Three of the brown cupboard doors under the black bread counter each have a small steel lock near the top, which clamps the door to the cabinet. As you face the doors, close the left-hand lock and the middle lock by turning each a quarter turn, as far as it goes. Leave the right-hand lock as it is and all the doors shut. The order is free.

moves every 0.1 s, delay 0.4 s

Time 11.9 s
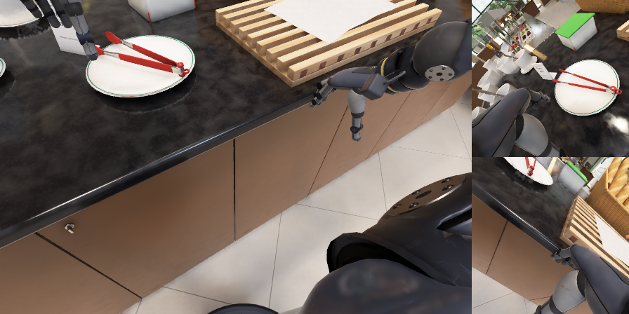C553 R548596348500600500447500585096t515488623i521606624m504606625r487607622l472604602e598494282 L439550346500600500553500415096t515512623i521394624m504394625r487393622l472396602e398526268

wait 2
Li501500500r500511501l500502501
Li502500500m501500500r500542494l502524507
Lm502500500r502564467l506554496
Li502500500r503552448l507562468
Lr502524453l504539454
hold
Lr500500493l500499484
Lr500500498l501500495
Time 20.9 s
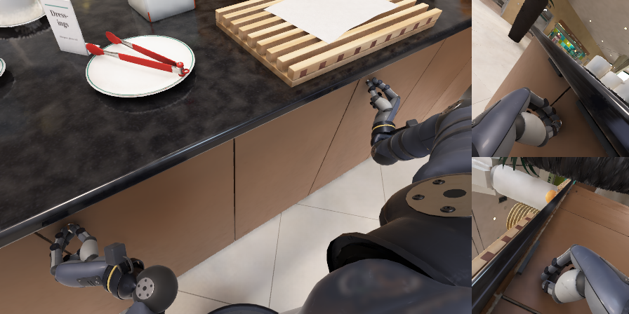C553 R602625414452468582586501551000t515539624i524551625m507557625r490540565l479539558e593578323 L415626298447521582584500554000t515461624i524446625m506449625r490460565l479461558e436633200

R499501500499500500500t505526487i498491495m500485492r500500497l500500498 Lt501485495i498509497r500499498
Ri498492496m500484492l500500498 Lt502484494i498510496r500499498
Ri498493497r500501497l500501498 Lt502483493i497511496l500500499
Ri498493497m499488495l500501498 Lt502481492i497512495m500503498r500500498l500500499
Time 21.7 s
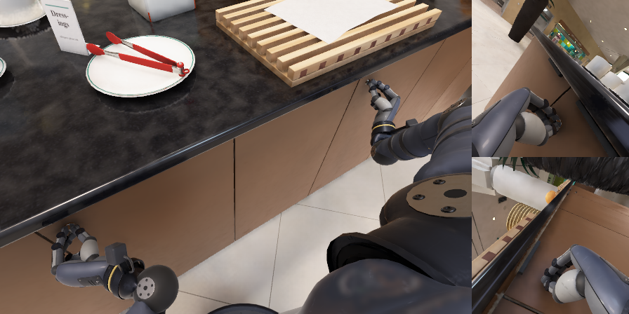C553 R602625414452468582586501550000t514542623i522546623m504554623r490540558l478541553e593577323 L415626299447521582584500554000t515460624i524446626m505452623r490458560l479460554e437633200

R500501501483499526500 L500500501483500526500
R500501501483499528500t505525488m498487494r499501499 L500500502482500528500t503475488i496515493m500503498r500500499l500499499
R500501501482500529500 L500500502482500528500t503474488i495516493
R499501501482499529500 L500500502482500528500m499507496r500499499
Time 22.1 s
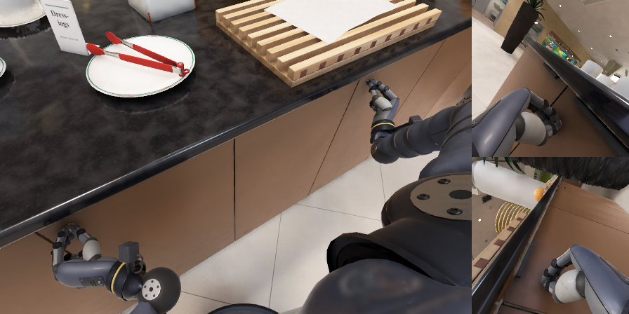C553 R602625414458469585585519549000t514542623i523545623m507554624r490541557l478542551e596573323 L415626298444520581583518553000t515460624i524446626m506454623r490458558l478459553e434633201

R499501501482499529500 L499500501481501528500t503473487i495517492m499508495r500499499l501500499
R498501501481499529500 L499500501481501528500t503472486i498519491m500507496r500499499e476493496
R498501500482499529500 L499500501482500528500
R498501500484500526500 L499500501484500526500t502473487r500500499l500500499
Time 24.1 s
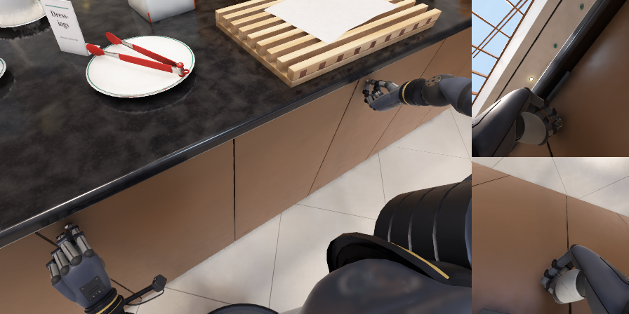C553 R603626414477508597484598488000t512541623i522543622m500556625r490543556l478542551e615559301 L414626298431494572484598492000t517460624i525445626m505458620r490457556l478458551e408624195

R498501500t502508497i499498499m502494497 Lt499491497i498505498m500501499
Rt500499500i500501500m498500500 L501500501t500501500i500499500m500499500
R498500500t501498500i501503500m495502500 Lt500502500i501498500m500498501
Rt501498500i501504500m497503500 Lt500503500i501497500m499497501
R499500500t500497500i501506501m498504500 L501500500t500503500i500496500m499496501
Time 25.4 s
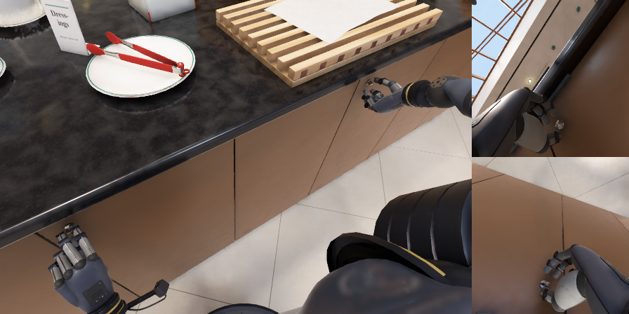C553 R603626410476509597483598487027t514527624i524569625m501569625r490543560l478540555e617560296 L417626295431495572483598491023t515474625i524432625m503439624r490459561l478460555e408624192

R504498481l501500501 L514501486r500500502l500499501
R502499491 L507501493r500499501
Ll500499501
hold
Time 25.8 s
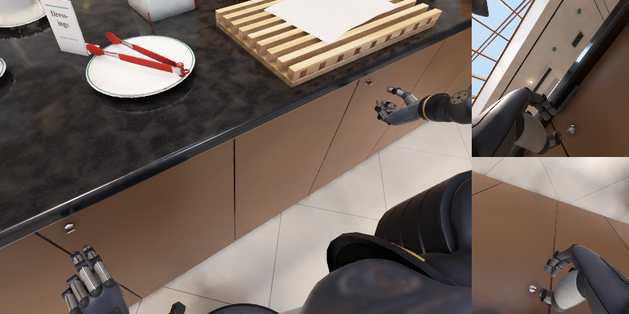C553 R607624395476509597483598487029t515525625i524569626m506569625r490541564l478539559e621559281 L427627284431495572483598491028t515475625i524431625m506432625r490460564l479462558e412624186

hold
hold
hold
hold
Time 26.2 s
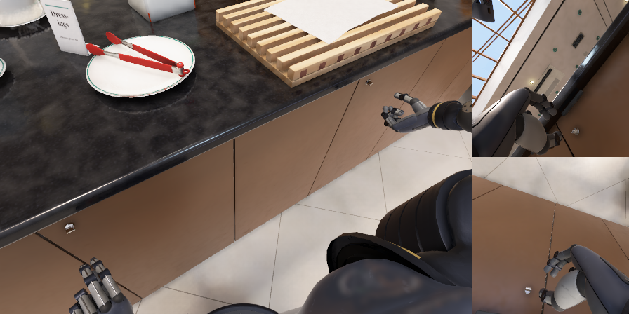C553 R608623390476509597483598487029t515525625i524569626m506569625r490540566l479539560e622558276 L431627280431495572483598491029t515475625i524431625m506431625r490460566l479461559e413624183

hold
hold
hold
hold
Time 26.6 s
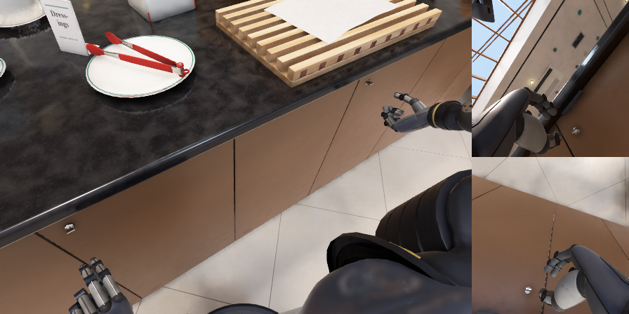C553 R608623390476509597483598487029t515525625i524569626m506569625r490540566l479539560e622558276 L431627280431495572483598491029t515475625i524431625m506431625r490459566l479461559e413624183

hold
hold
hold
hold
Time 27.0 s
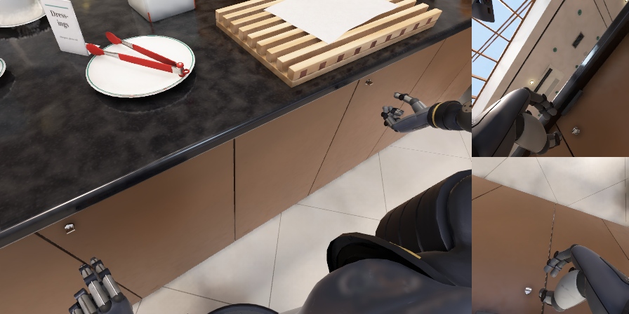C553 R608623390476509597483598487029t515525625i524569626m506569625r490540566l479539560e622558276 L431627280431495572483598491029t515475625i524431625m506431625r490459566l479461559e413624183

done
